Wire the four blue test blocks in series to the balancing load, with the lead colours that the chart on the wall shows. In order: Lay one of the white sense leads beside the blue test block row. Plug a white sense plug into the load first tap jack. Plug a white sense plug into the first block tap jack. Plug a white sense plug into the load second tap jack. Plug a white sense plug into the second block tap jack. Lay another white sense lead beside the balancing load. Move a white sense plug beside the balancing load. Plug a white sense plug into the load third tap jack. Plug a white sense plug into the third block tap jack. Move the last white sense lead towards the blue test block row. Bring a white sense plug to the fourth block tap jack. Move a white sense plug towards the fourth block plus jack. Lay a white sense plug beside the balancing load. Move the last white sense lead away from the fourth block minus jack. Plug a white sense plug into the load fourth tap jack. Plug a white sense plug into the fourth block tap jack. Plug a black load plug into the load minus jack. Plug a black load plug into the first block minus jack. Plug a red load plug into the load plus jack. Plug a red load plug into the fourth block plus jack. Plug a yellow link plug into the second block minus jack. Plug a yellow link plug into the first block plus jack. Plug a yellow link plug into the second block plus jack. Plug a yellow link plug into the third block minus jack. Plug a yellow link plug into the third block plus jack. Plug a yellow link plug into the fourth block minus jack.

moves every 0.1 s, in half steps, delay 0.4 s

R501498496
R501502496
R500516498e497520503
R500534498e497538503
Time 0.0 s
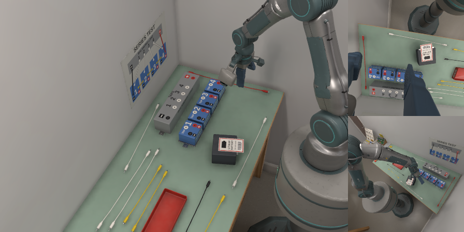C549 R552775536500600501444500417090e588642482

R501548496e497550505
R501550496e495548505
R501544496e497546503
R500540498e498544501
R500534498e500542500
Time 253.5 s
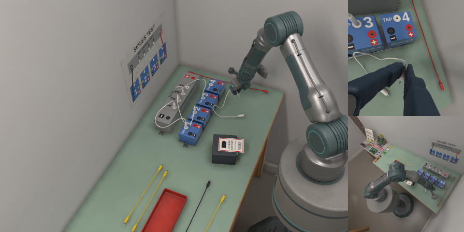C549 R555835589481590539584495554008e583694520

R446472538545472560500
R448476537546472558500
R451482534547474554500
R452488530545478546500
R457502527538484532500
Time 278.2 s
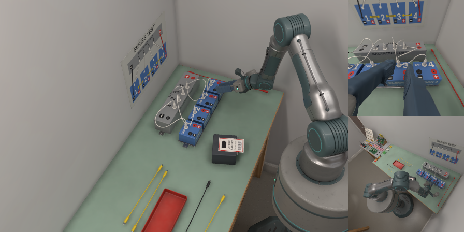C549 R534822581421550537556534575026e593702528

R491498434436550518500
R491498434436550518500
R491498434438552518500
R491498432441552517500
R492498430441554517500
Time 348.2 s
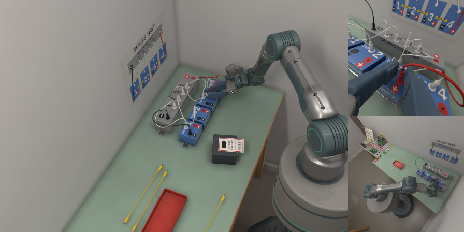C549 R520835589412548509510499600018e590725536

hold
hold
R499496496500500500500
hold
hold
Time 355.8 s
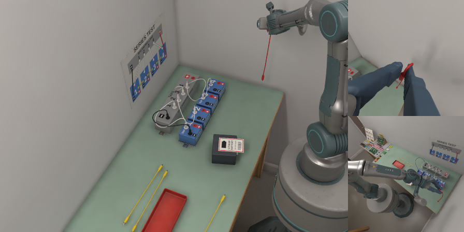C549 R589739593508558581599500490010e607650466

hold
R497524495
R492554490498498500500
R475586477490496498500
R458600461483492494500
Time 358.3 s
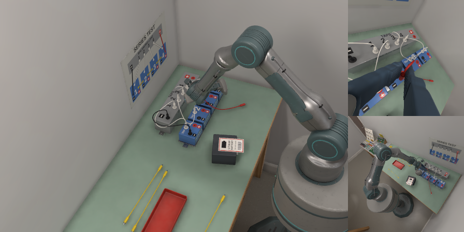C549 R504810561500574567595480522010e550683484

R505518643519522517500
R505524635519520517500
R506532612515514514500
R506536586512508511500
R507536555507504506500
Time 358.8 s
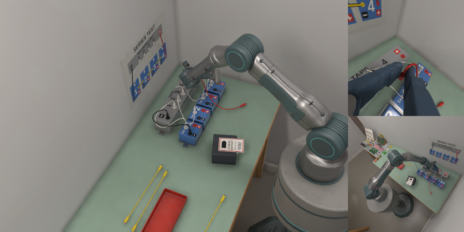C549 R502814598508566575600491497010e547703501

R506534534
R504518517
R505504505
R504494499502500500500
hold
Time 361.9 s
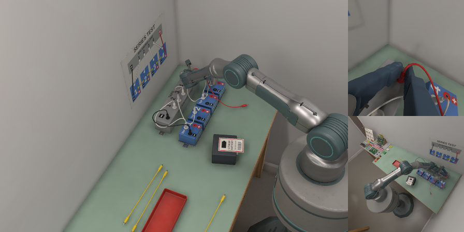C549 R503831623510558581599501486010e547737514

hold
hold
hold
hold
R501492496500500500512
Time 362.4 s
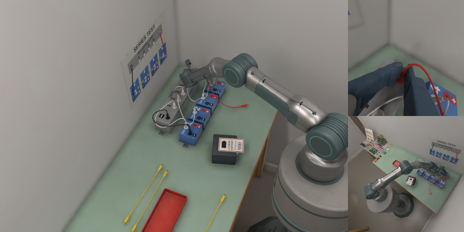C549 R503831623511559580599501487010e547735514

hold
R501494496
hold
hold
R503496497
R503494495
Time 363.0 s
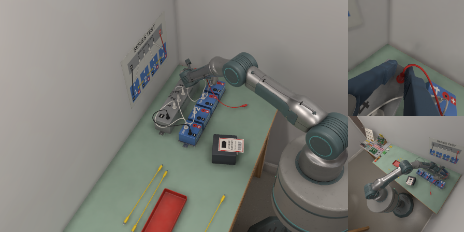C549 R503831623510559580599501486022e547735514

R504488484
R504480474
R501468461
R499458454
R497448450
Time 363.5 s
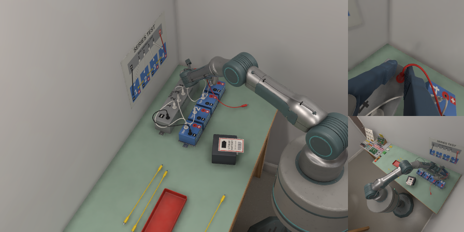C549 R504830622510559580599501487022e547734514

R501438453497502503504
R510420457492514517500
R520408460486528532500
R527414465481540547500
R529432472477546554500
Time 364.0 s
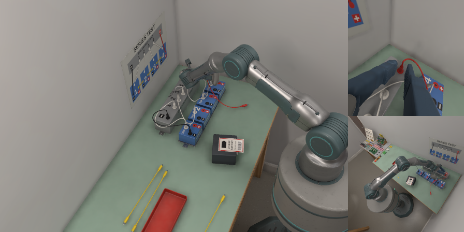C549 R503821612510559580599501487022e547722510

R534450479476550556500
R536462478474552556500
R541470475475552554500
R541474473475554554500
R543480473475554552500
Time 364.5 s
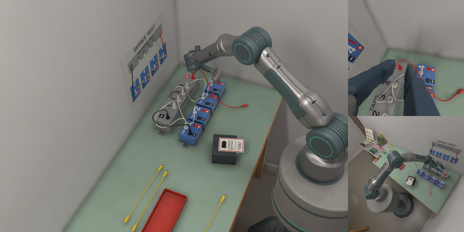C549 R509802604508573568585530457026e554699504

R545482474475554552500
R546486472476556550500
R548486472476558548500
R548490472477560546500
R548490472479560544500
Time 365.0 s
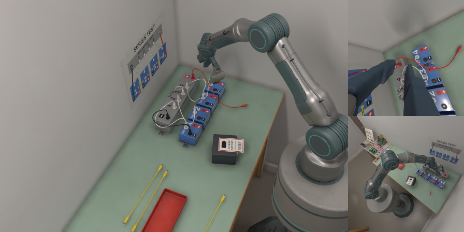C549 R519796598496587549535547419026e566686504

R550492471482564541500
R552494471483566537500
R552500471484568533500
R554506474484568531500
R552514473485570529500
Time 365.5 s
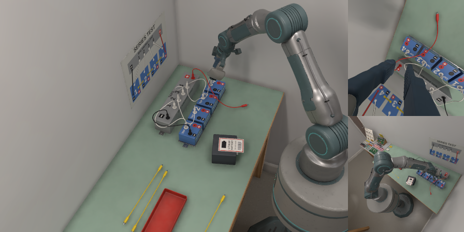C549 R532794591481591537470531410026e579677503

R554518474485570527500
R549526475484570525500
R547530476484572523500
R542538479484572523500
R538544480486572525500
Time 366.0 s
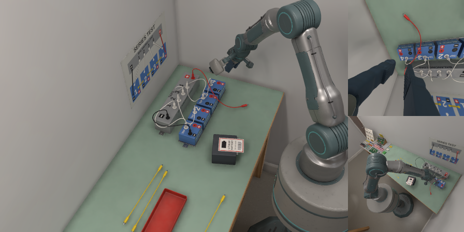C549 R545796585477590538417502444026e587671500

R535550482488572526500
R530552485488572526500
R526554486488572526500
R524556487488572526500
R521560489488572526500
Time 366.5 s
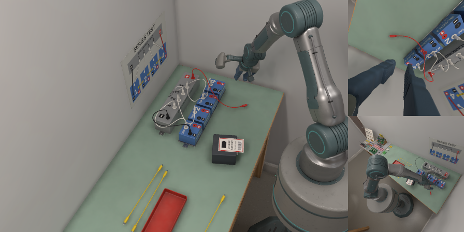C549 R556806580481590539403477507026e590671502

R521566489490572526500
R523580491490570524500
R522592493491564522500
R519594498492548517500
R512586503494528509500
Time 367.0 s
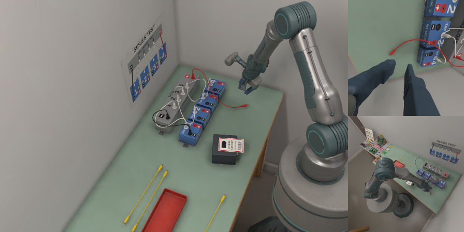C549 R562821578486591539435462566026e588678509

R506568508495512503500
R502548509
R501524504
hold
hold
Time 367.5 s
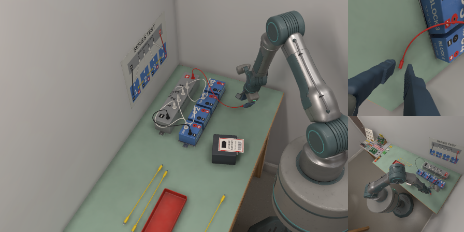C549 R565844578489592537474461589026e585695521

R500496498
R500500500502500500492
R497510505
R496520509
R496524509500498500500
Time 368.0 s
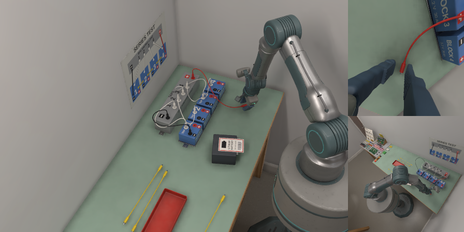C549 R566849580489592536475462589026e584701525

R499524506500498500495
R499522504
R500522502
R500514500
R500512502500500500496
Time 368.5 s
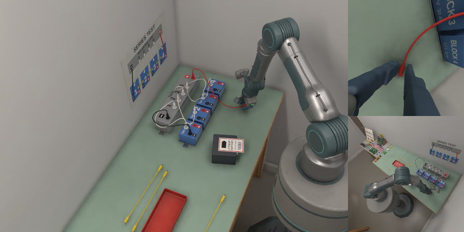C549 R565854582489592537474462589014e583705526

hold
R499510504502500500497
hold
hold
R495480503
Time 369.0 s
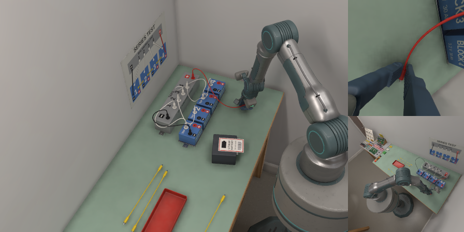C549 R565857582489593536474462589009e583708528

R491448502500502502500
R480412499490510508500
R469396491478520513500
R453406491464528520500
R438430491454528528500
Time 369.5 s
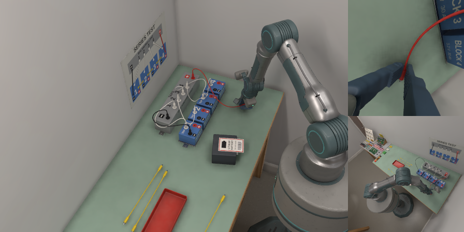C549 R564854583489592537474462589008e583708527

R436452493456522539500
R439462496464516549500
R442468501473514561500
R444468511479516569500
R449468525488520575500
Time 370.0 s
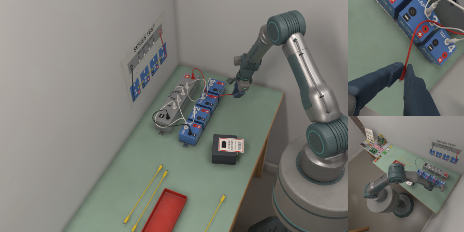C549 R553834582479597514497485599008e585694521

R459468535498524576500
R470472546507532574500
R483474554514538569500
R495480556520546562500
R504484561526552555500
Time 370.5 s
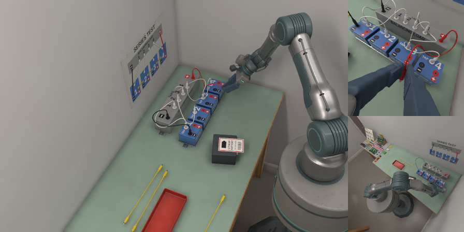C549 R539826585431572503513508599008e594701528

R508492563532556547500
R511502566535556535500
R508518562531544524500
R502532554525530514500
R497542538515516508500
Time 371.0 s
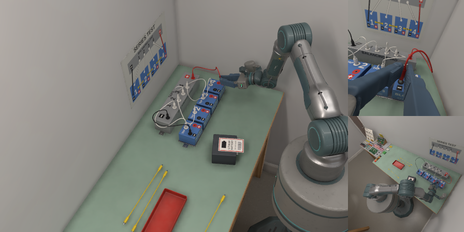C549 R536821600412524541544508590008e599717536

R493540521
R496524507
hold
hold
hold
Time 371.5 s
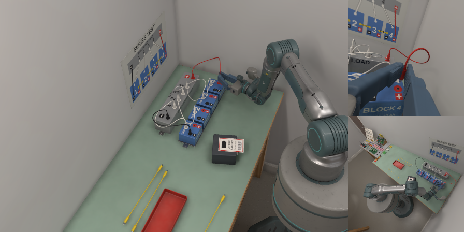C549 R536828614425500566566499575008e592738539

hold
hold
R499504496
R499510494
R499514494
R501512496
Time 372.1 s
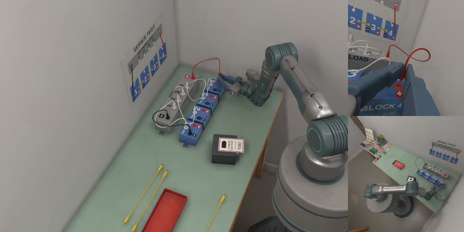C549 R536830614425500566566499575008e592742539

R500508498
hold
hold
hold
R499502496
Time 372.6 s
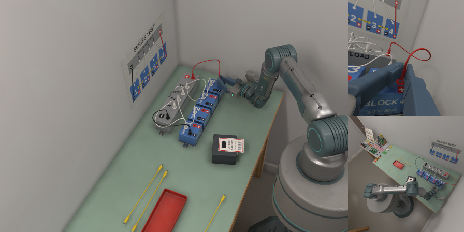C549 R535833614425500567567499575008e591745539

R499504498
hold
hold
R499498498
R499496498500500500510
hold
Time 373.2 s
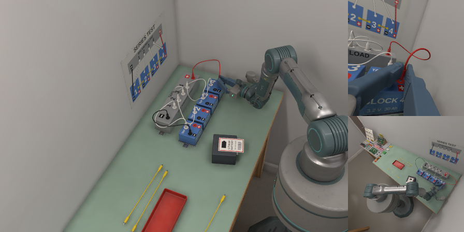C549 R535834614425499566566499575007e591746539

hold
hold
R500496498499500498500
R495496503486500482500
R489496510469500466500
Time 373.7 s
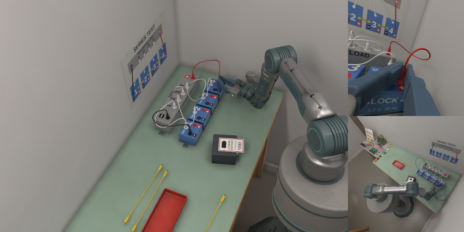C549 R535834614425500566566499575015e591746539

R492494508461500456500
R498498500461500456500
R501496496474500471500
R499496496490500489482
R501500496499500498500
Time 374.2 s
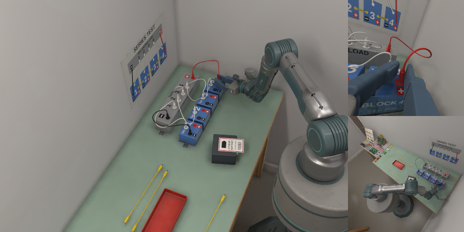C549 R534834616427520565566500575018e590737538

hold
hold
hold
hold
hold
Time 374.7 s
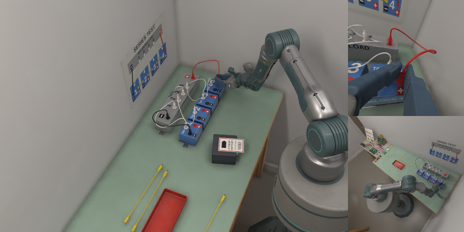C549 R534834616432541561566499575011e589723535

hold
R501494496
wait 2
R501502496
R501510496
R501516496
R501520496
R501520496
R501518496
hold
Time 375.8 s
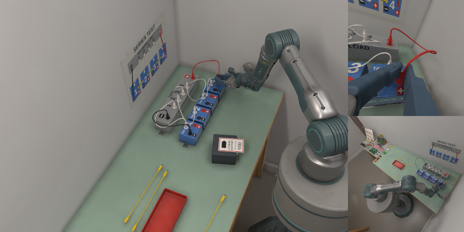C549 R534835616432541561566499575010e589724535

hold
hold
R501510496
R501504496
R501498496
